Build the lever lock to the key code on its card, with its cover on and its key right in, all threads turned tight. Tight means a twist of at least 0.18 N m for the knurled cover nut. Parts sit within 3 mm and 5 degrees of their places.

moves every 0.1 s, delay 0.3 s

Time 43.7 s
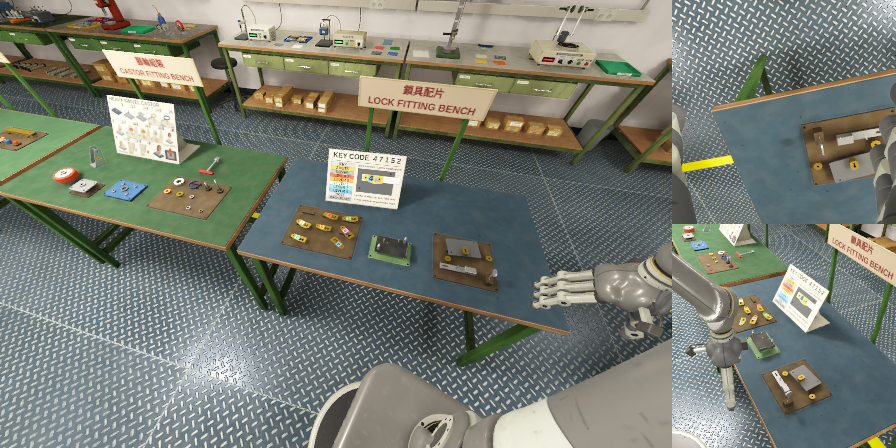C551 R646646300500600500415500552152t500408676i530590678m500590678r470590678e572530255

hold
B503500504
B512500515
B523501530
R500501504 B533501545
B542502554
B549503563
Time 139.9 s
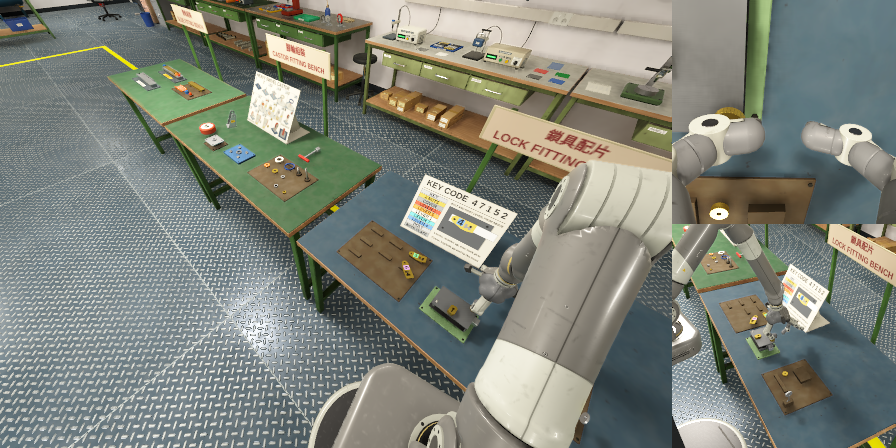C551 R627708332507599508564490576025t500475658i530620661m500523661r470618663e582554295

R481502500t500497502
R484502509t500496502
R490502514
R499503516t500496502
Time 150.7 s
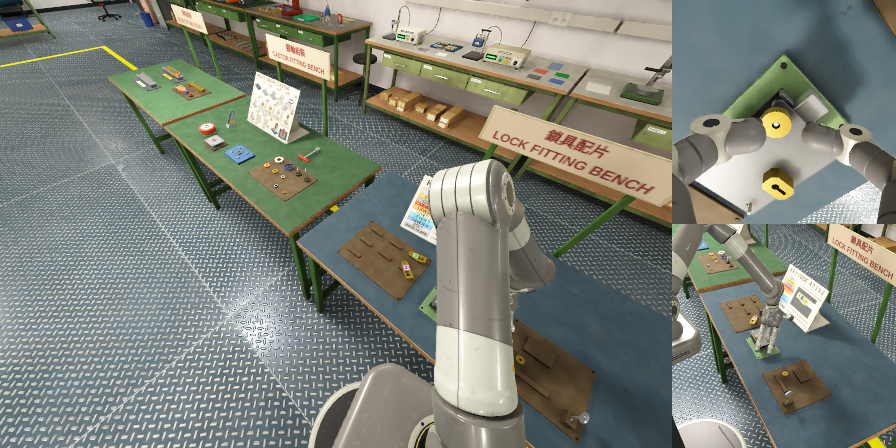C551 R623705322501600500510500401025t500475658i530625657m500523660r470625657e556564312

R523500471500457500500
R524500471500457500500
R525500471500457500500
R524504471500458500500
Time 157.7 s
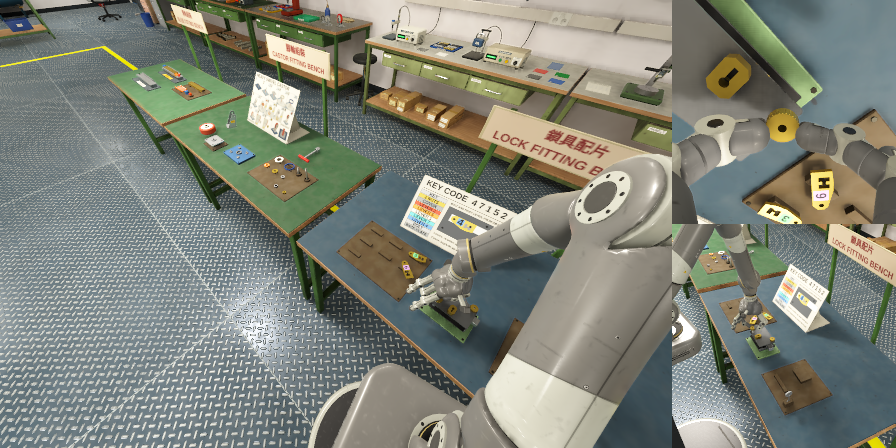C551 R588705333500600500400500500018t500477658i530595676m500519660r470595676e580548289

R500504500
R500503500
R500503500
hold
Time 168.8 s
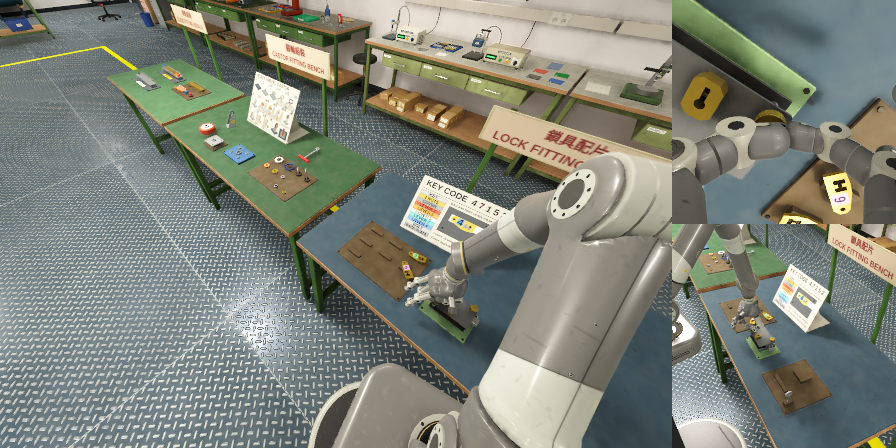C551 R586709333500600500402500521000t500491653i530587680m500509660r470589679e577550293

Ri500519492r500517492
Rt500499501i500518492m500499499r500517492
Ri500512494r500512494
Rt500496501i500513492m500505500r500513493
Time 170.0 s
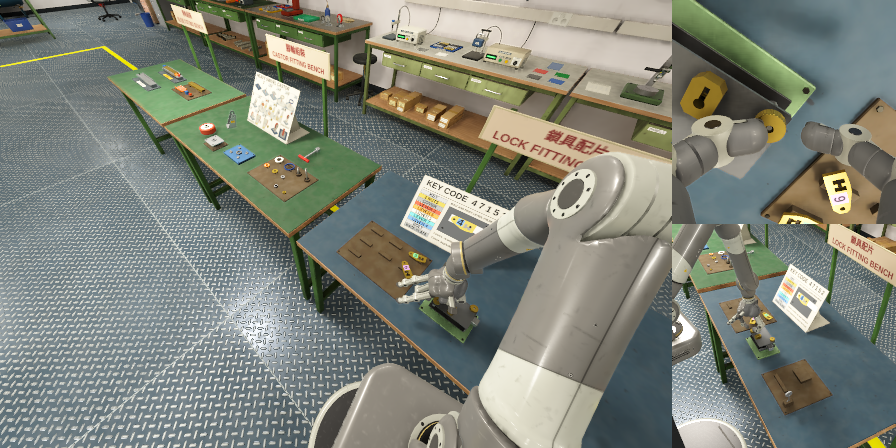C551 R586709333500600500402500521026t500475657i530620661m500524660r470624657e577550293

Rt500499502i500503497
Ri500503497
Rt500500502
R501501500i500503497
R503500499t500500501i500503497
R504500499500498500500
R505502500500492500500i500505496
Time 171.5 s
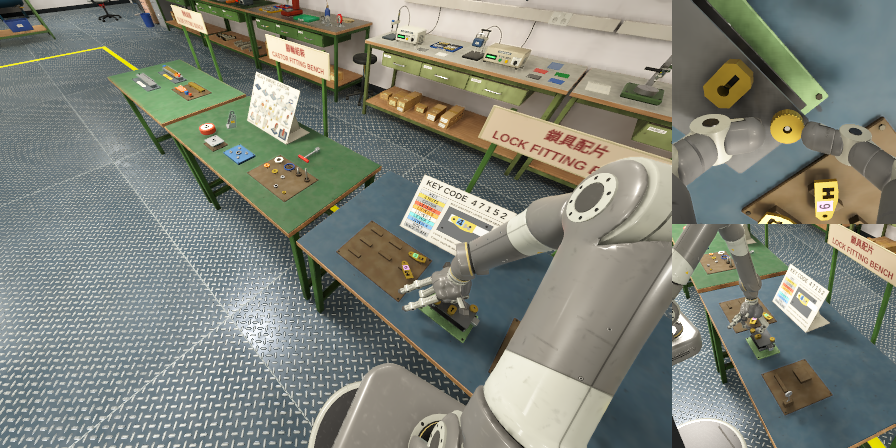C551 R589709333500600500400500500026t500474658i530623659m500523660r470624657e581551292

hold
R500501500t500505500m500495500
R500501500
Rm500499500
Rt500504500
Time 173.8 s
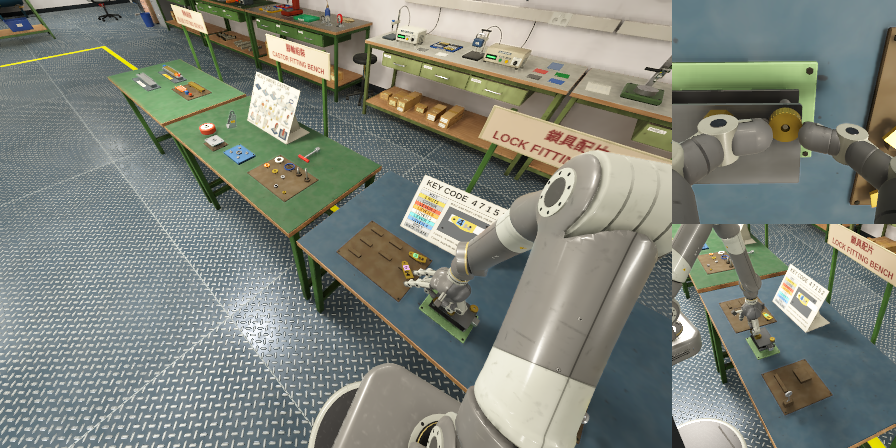C551 R589709333499600500441499581018t500479658i530612667m500521660r470614665e573550295

R500500500499523500500t500509495i500497502m500485493r500497502
R500500500500523500500t500510495i500499500m500484492e488501505
R500500500500523500500t500511494i500499500r500497501
R499501500500522500500i500498501m500483491r500498501
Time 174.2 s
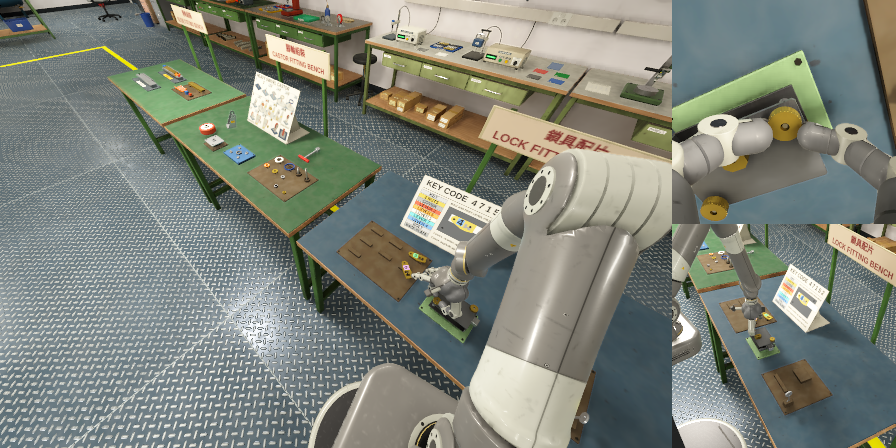C551 R589709333500600500476500597018t500479658i530610668m500520660r470610668e569551297

R500501500500520500500t500512493i500497502m500482490r500498501
R500501500500515500500
R500500501500510500500i500497502m500480490r500498501
R500500501500507500500t500513492m500480489r500498502
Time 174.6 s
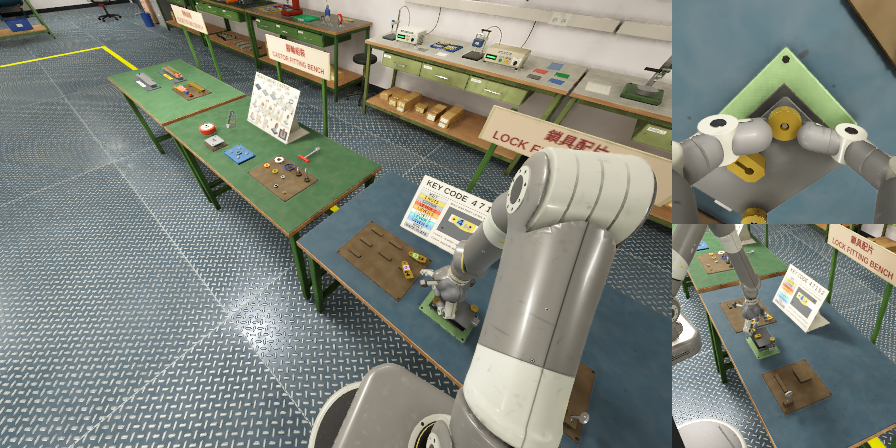C551 R589709333500600500510500599018t500479658i530608669m500520660r470607670e565551299

R500500501500507500500
R500500500500508500500t500514491i500498501m500479488r500497502
R500500500500508500500
R500500501500507500500t500515491i500497501m500478487
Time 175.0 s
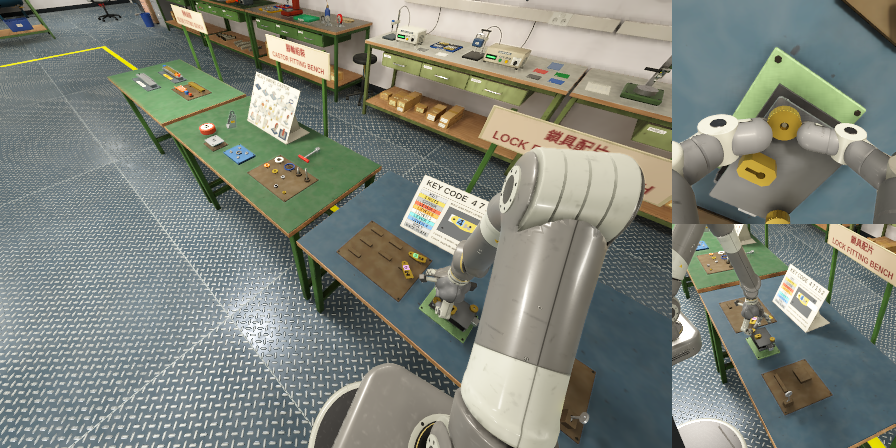C551 R589709333499600500525500597017t500479658i530605671m500520660r470605671e563551299

R500500501500508500500i500497501m500477487r500498501
R500500501500508500500
R500500501500508499500t500516490i500498501m500476486r500497501
R500501501500508500500
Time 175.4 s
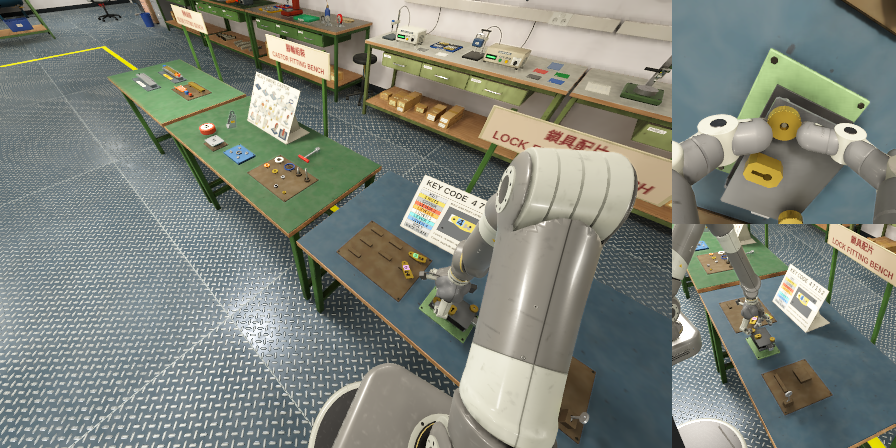C551 R589709333499600500536500593017t500479658i530602673m500519660r470602673e562551300

R500501501500508500500t500517489i500497502m500475485r500497501
R500501501500508500500
R500501501500509500500t500518488i500497501m500474484r500498501
R500501501500509500500t500519488i500497501m500473483r500498501
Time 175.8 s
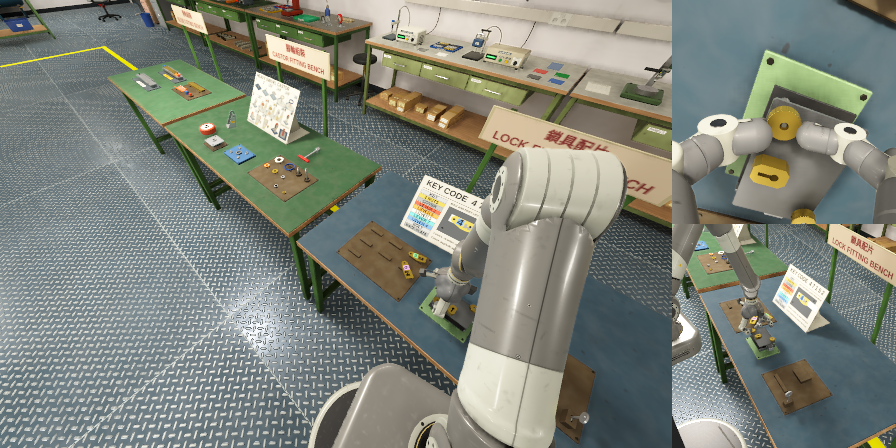C551 R589709333499600500546500589017t500479658i530600674m500519660r470599674e561552300

R500501501500508500500
R500501501500509500500i500499501r500498501
R500501501500509500500
R500501501500509500500
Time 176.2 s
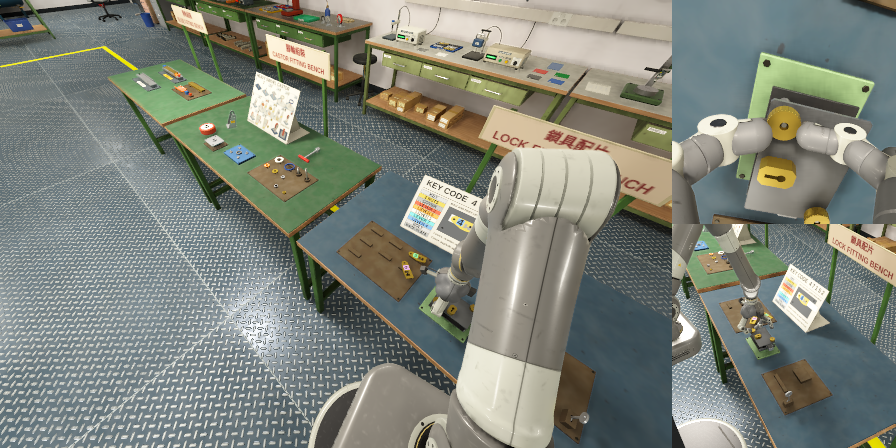C551 R589709333499600500556500583017t500479659i530596675m500519660r470597675e560552301

R500500500500499500500
R500500500500496500500
hold
hold
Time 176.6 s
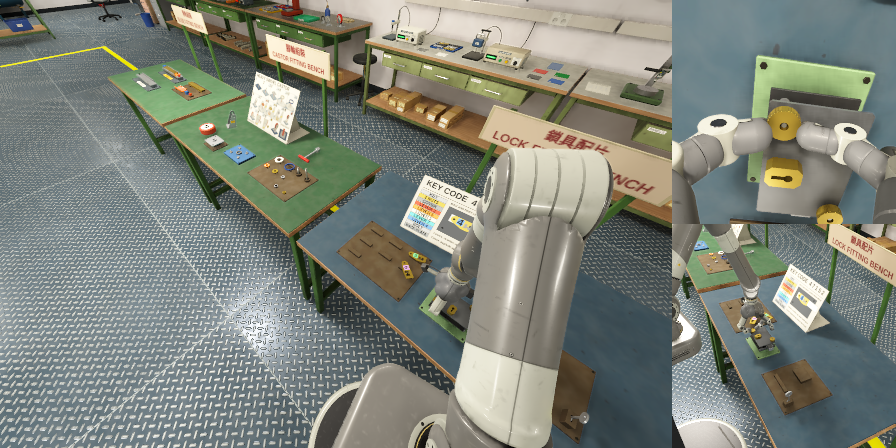C551 R589709333499600500564501577017t500479659i530595676m500519660r470596676e559552301

hold
R500500500500508500500
R500500500500514500500
R500500500500510500500
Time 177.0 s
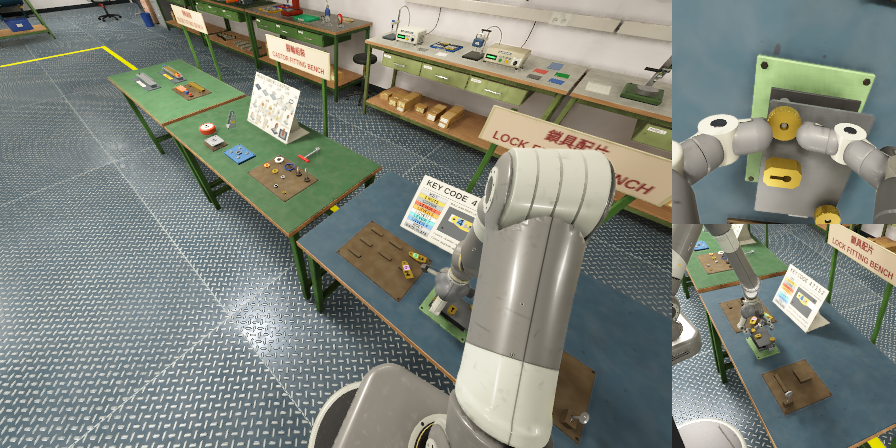C551 R589709333499600500562501579017t500479659i530595676m500519660r470596676e559552301

R501500500500505500500
hold
hold
Rt500510494m500485493
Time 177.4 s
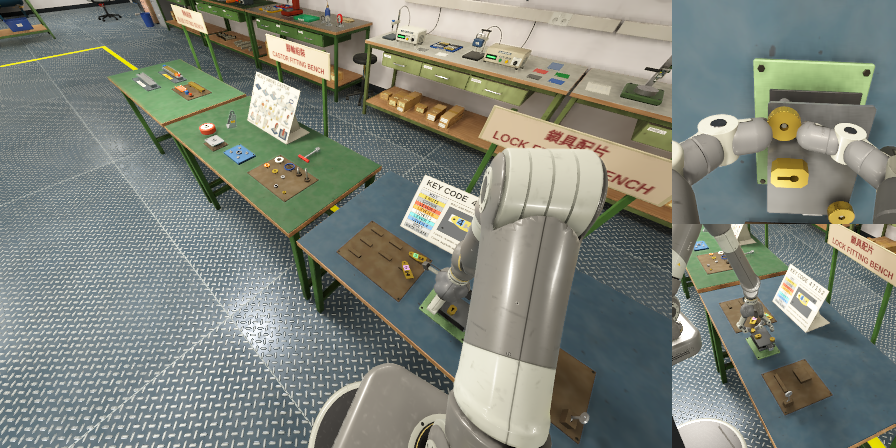C551 R589709333499600500571501570017t500479659i530595676m500520660r470596676e558552301

Rt500499500m500499500
Rt500498500m500501500
Rt500497500m500503500
Rt500496500m500505500
Rt500496500i500508496m500503500r500508496
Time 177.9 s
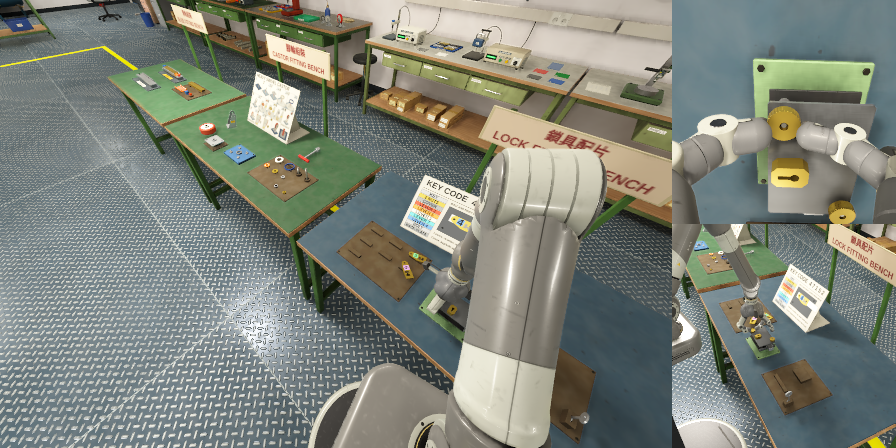C551 R589709333499600500572501570018t500478659i530595676m500519660r470596676e558552301

R499500500i500517491r500516491
Rt500499499i500517490r500517490
Ri500516489r500516489
Ri500513490r500513491
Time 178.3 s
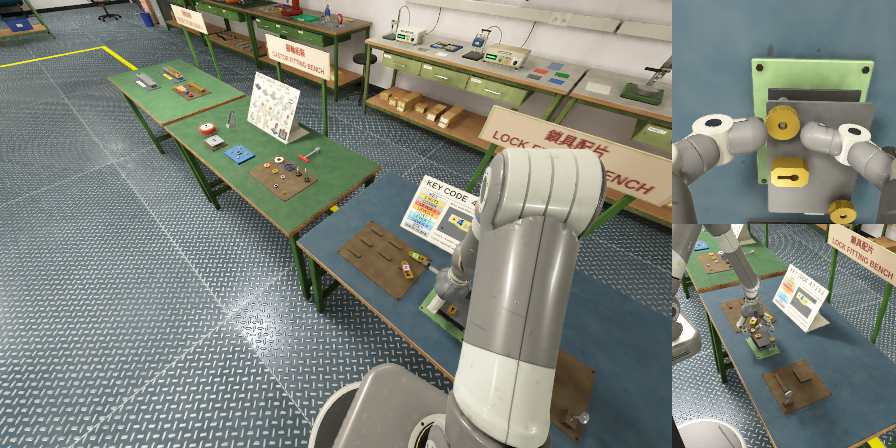C551 R589709333499600500572501569025t500475659i530599674m500523660r470599674e558552301

Ri500511491r500509493
Ri500507494r500507495
Rr500504497
R501496499t500505500i500502498m500495500r500503498
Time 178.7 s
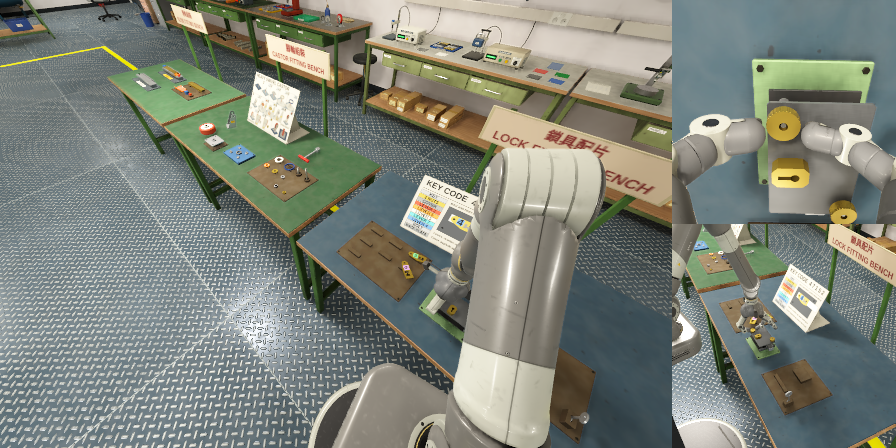C551 R589709333499600500572501569026t500474658i530619662m500523660r470619661e558552301

R502488498i500501499
R508480491500504500500
R518476480500510500500t500501499m500497498
R529481470500516500500t500504498i500496504m500492496r500498501
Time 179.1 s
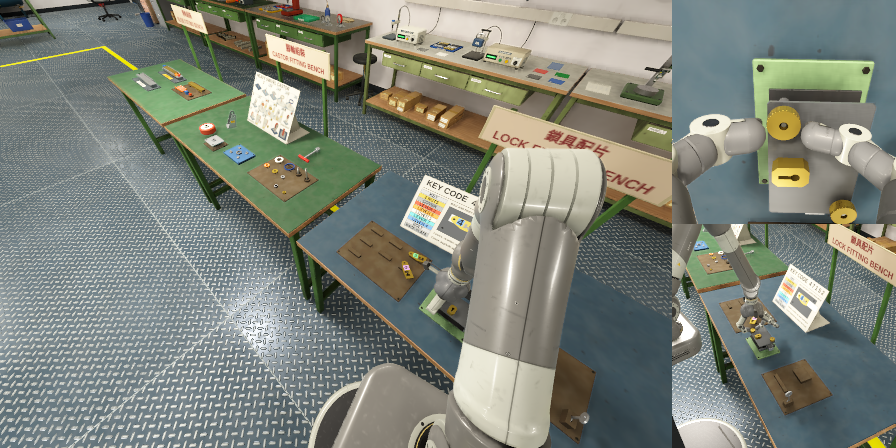C551 R589708333499600500572501569022t500476658i530624657m500521661r470624657e557551300

R537491463500521500500t500499500i500501500m500498499r500501499
R539498460500522500500t500502499i500496503m500494498r500499500
R539500459500523500500t500500501i500502499m500504502r500505496
R539500458500523500500
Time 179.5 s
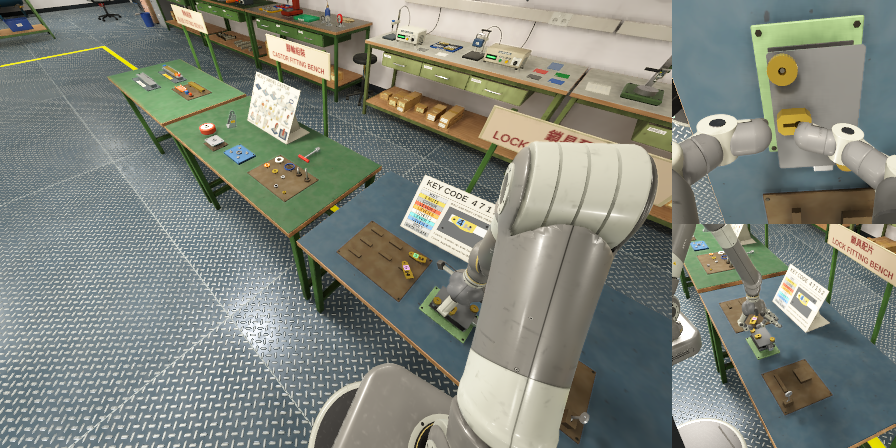C551 R599699323499600500584500555012t500480657i530623658m500515658r470621660e561544292

R539500458500523500500r500503497
R540500458500523500500m500502501r500504496e523503493
R539500458500523500500r500504496e523505494
R539500459500523500500r500503497e525505494
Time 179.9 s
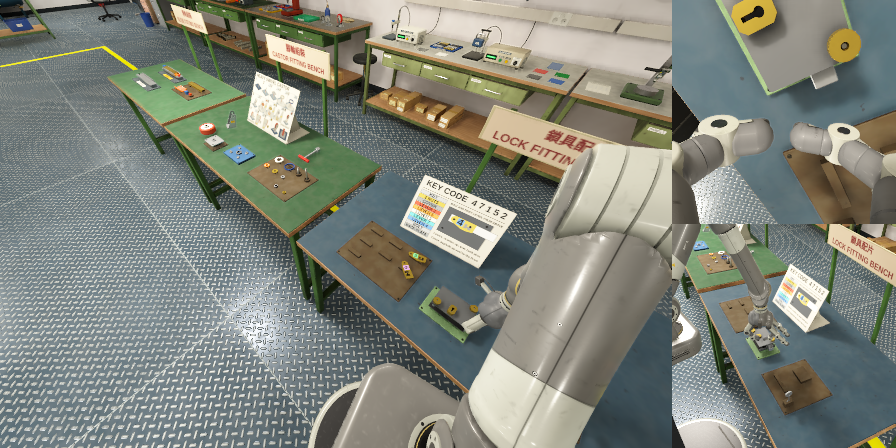C551 R616699304499600501598500522014t500480658i530624657m500517659r470622660e573544287

R540500459500523500500r500503497e526507494
R540500459500522499500r500503497e525508494
R539500459500522499500r500503497
R539500459500523499500r500503497
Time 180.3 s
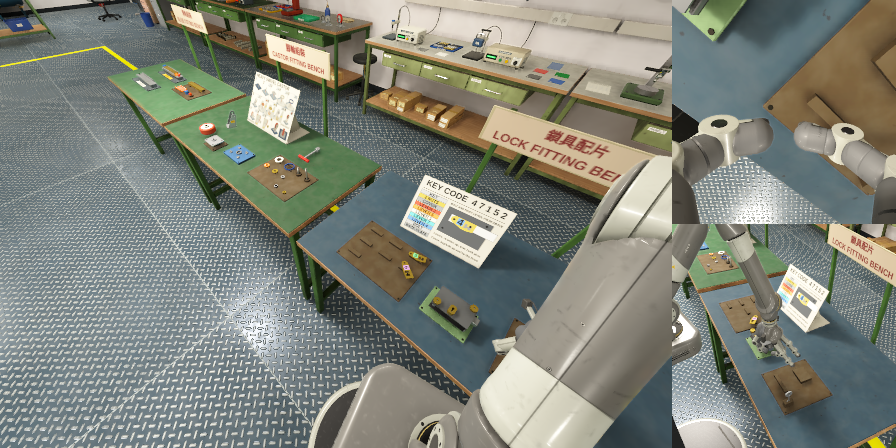C551 R634699285499600502599501486015t500480658i530624657m500518660r470620661e584546284

R539500459500523499500r500503497
R538501460500521499500r500507494
R535503463500520499500
R526508472500515500500r500508493
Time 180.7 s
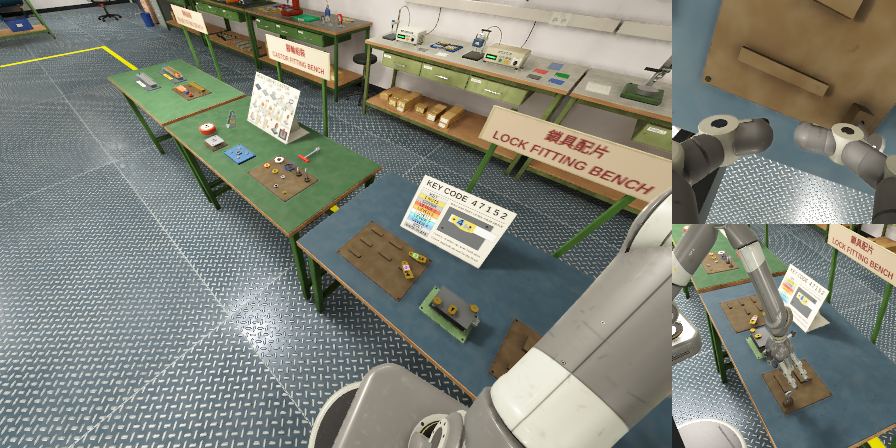C551 R651699267500600503588501452015t500480658i530624657m500518660r470618663e596551281

R515513485500508500500r500503497
R506512494
hold
hold
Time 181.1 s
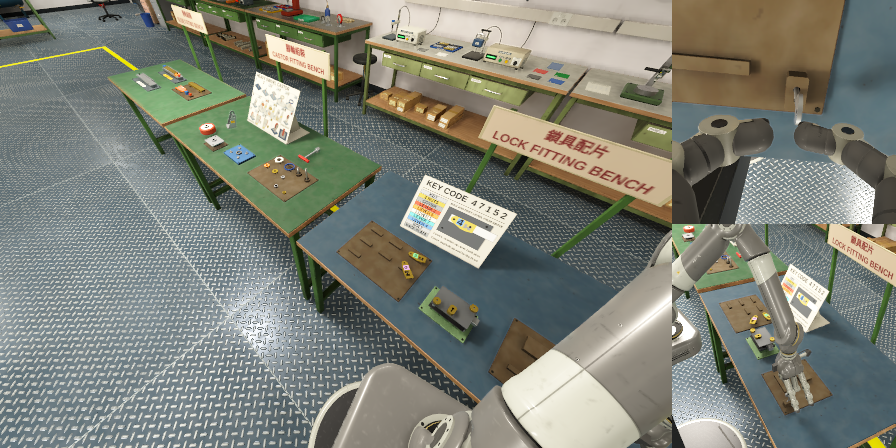C551 R664702252501600503572501431015t500480658i530624657m500518660r470625657e607559278

R499500501500500499500
hold
R500500500
R500502500
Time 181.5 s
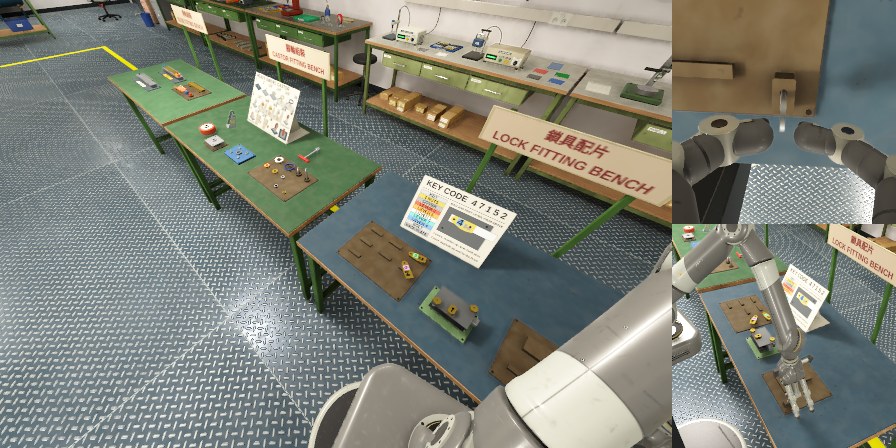C551 R665704252501600503571501430015t500480658i530624657m500518660r470624657e608559278

R500507500500501500500
R500511500
R500514500
R500513500
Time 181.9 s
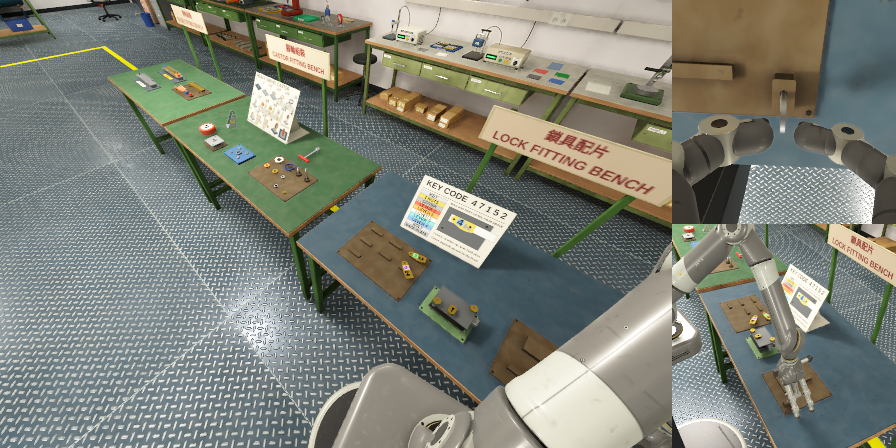C551 R665705252502600503571501430015t500480658i530624657m500518660r470624657e609560278

R501512500500500499500
R500509500
R500504500
hold
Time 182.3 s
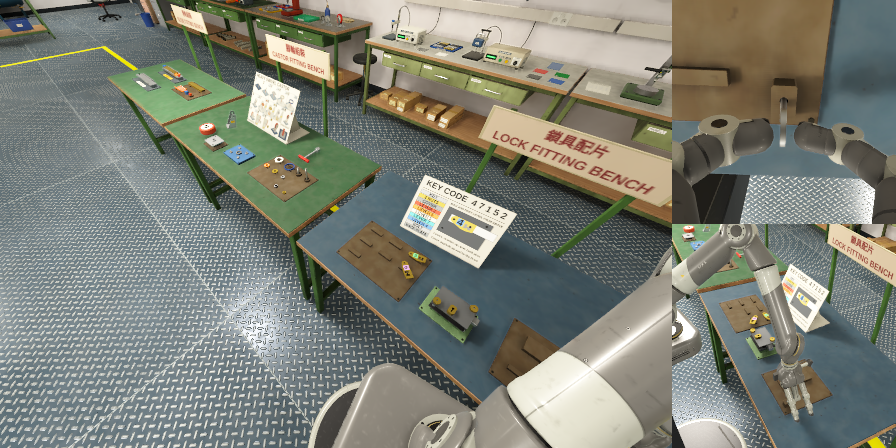C551 R665711252502600503571501429015t500480658i530624657m500518660r470624657e612564278

hold
Rt500505500m500495500
hold
Rt500505500m500495500
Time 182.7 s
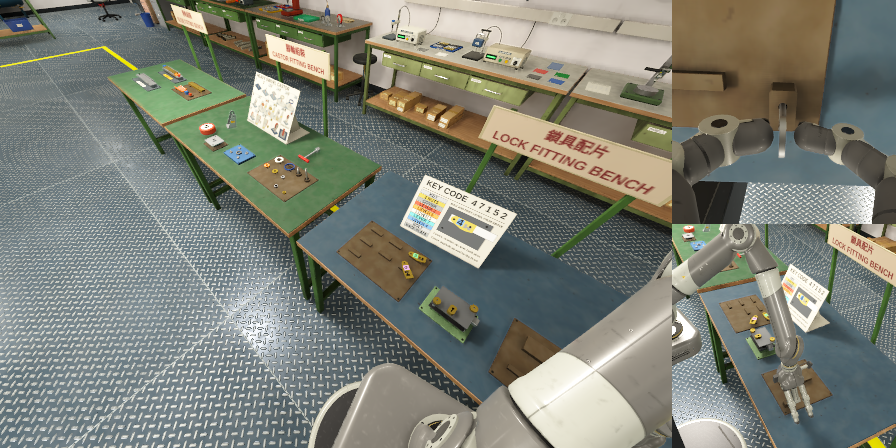C551 R665713252502600503571500429015t500480658i530624657m500518660r470624657e612564278

Rt500504500m500495500
Rt500503500m500495500
Rt500504500m500495500
Rt500501499i500500501m500496498
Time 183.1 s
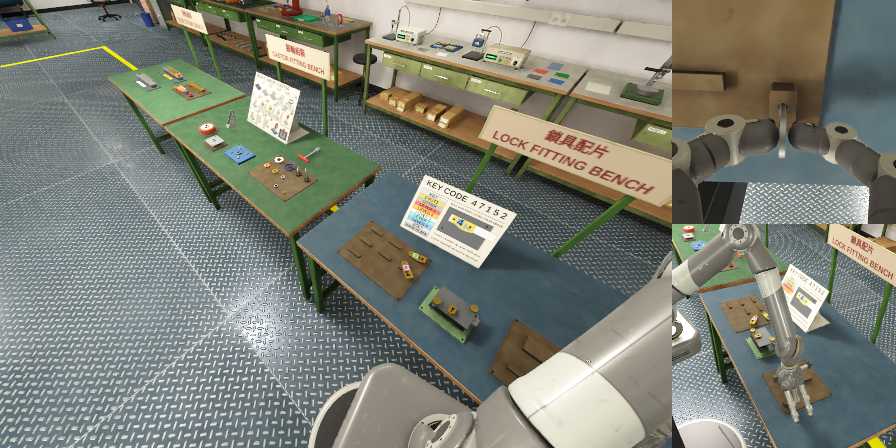C551 R665713252502600503571500429004t500485658i530624657m500512660r470624657e612564278

Rt500506495i500494505m500488492r500494505
Rt500511492i500493506m500481486r500493506
Rt500513491i500490508m500479485r500492506
R500495500t500513492i500494505m500478486r500492506
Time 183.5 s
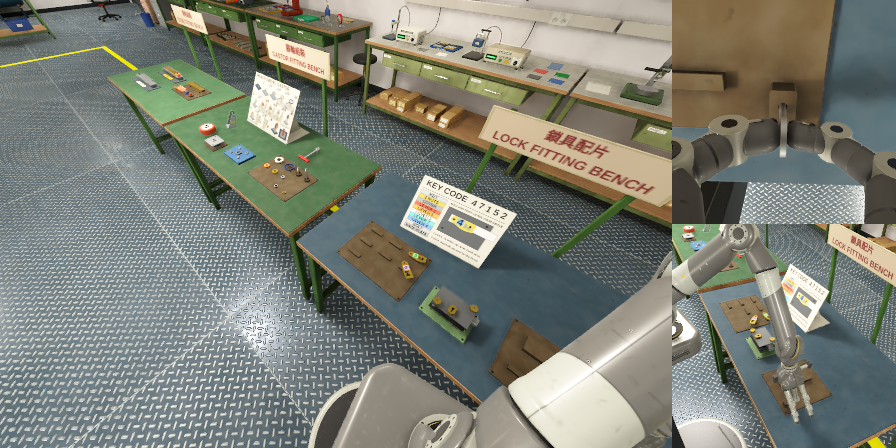C551 R665713252502600503571500429000t500486658i530624658m500509660r470624658e612564278

R500487501i500496503r500492506
R499481501i500498502r500492505
R499480500m500478485r500492505
R499485500i500498501r500492505
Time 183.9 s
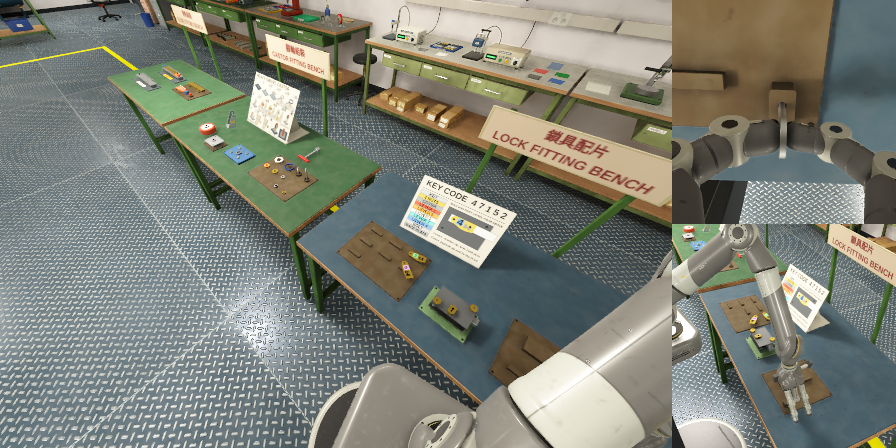C551 R665710252503600503571500429000t500487657i530611668m500509660r470613666e611562278

R500493499r500492505
Rr500492505
Ri500502498r500492504
hold
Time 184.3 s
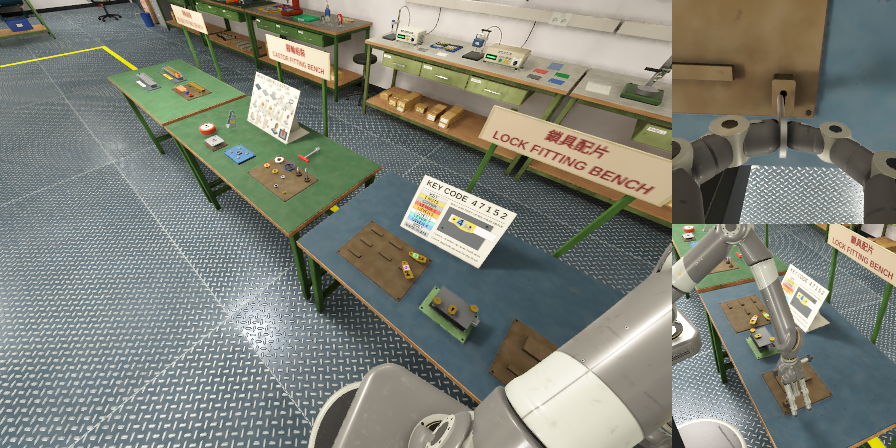C551 R665704252503600503571500429000t500487657i530606672m500509660r470604672e607558278

R499495501
R497488503r500498501
R491479510499500500500e479488509
R483471520
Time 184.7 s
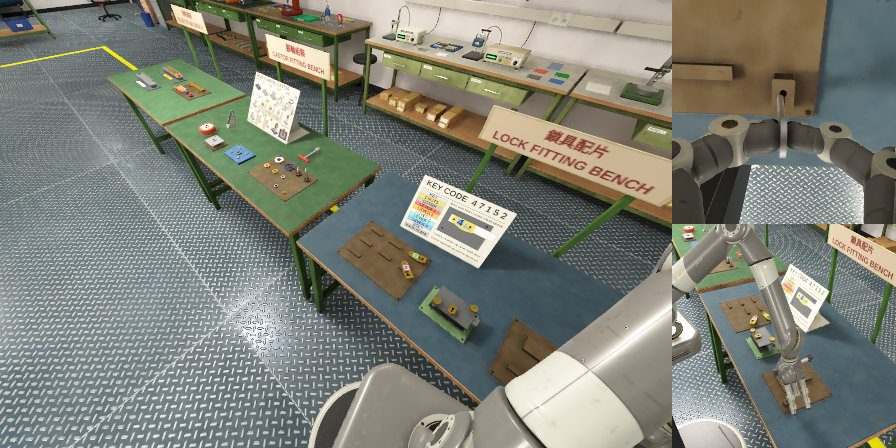C551 R665703252502600503571500429000t500487657i530602674m500509660r470596676e606558278

R474473530
R467484537499500501500
R463494541498500501500
R462498543
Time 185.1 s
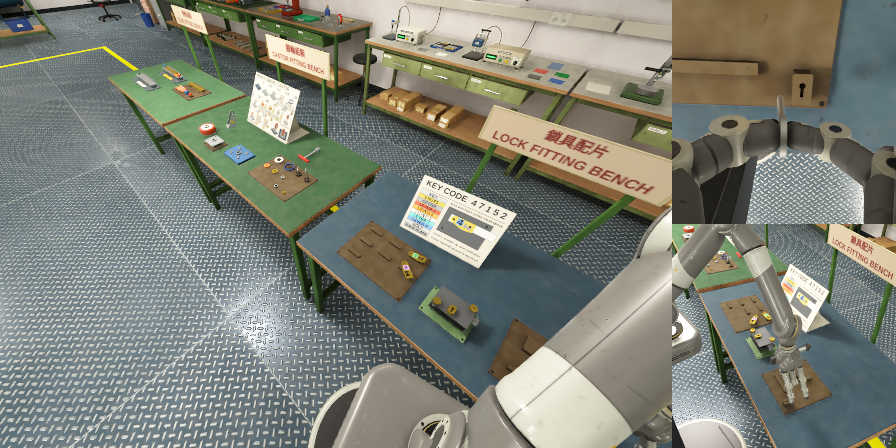C551 R658692260503600502571499429000t500487657i530602674m500509660r470595676e594550281

R462499543498500501500
R462498543
R462498543
R462499542499499500500e461500513
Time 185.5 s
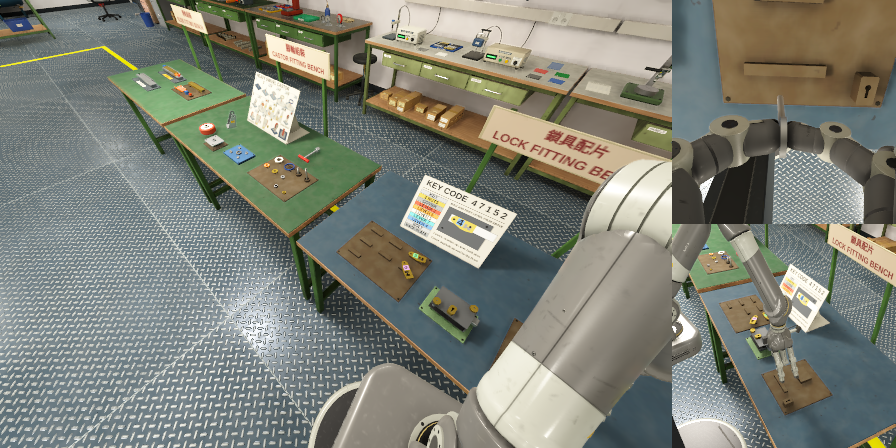C551 R642690279502600499571498429000t500487657i530602674m500509660r470595676e576546289

R462499542
R461499543499500501500
R462499542499500501500
R463498542499500501500
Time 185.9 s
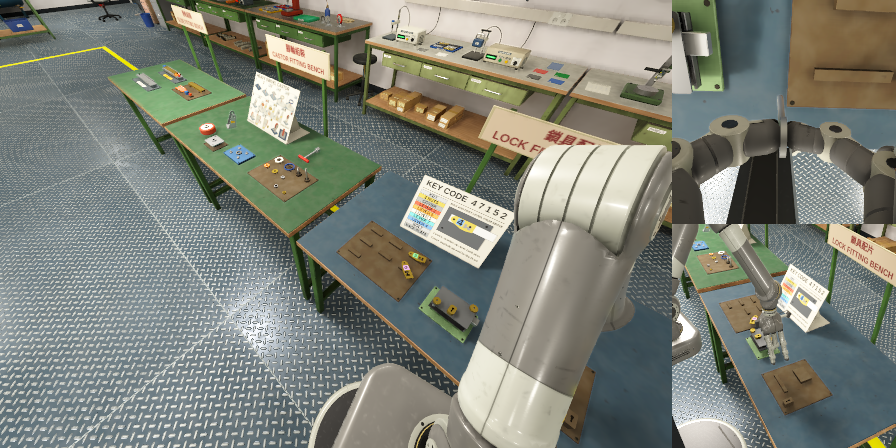C551 R625690298502600498571497430000t500487657i530602674m500509660r470595676e559546294

R464499541499500501500
R467502537
R474507529
R485513517
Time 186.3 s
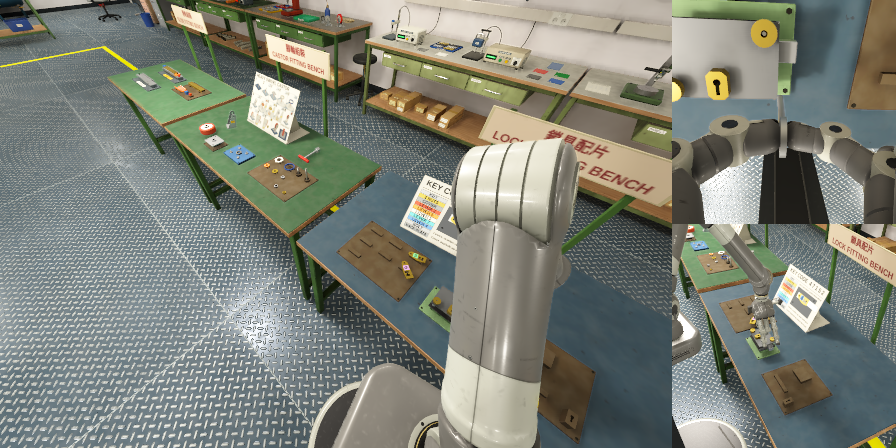C551 R608689317502600495571496429000t500487657i530602674m500509660r470595676e543548298

R495512507500500500500
R499506501
R500501499
hold
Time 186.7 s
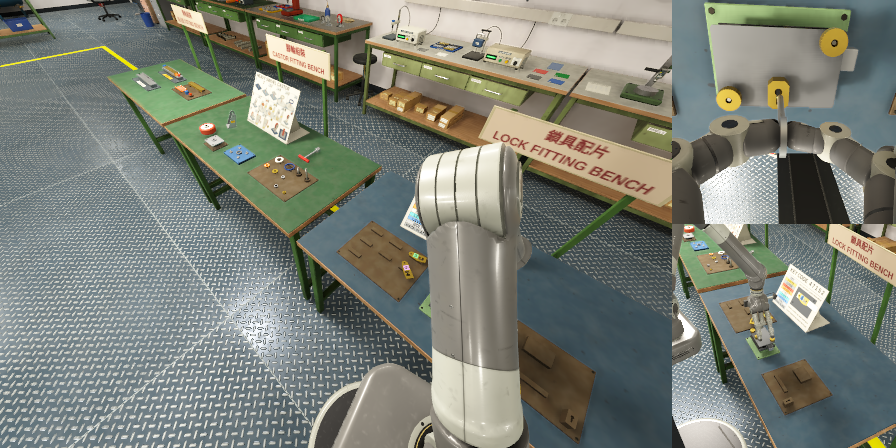C551 R600693326502600495571495430000t500487657i530602674m500509660r470595676e537552302

hold
R501500500500499501500
R501501501
R501502501
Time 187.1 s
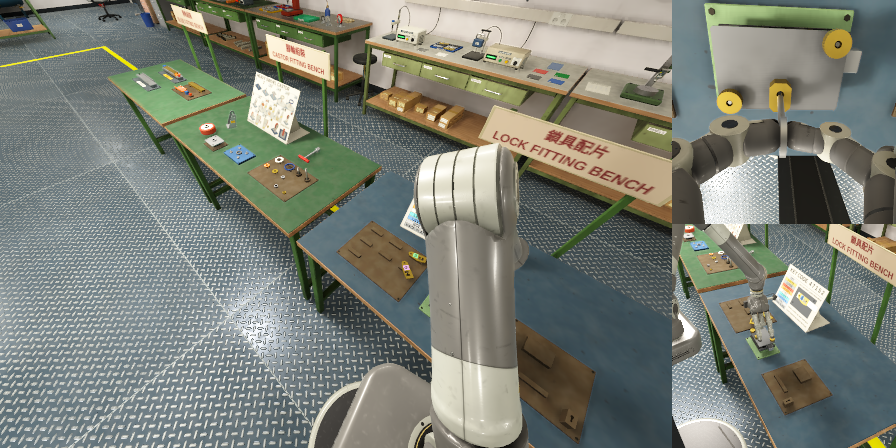C551 R600694326502600495571495430000t500487657i530602674m500509660r470595676e538552302

R500503500
R500503500
R500503500
R500502500
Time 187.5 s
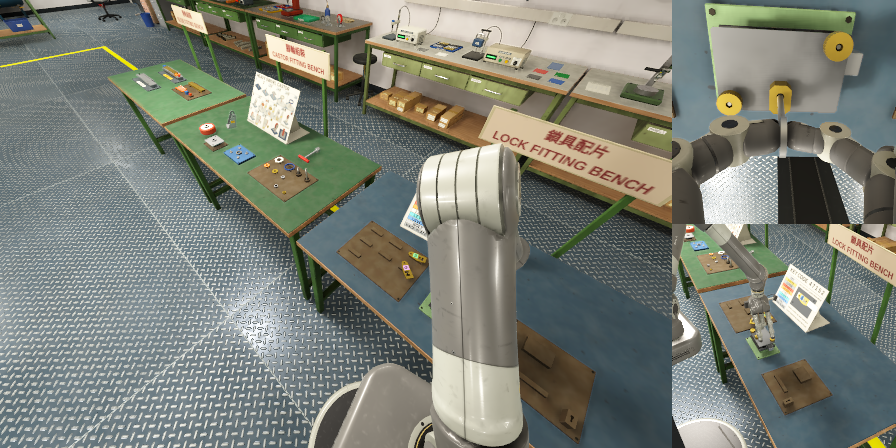C551 R601695326501600495572496430000t500487657i530602674m500509660r470595676e539553302

R500501500
hold
hold
hold
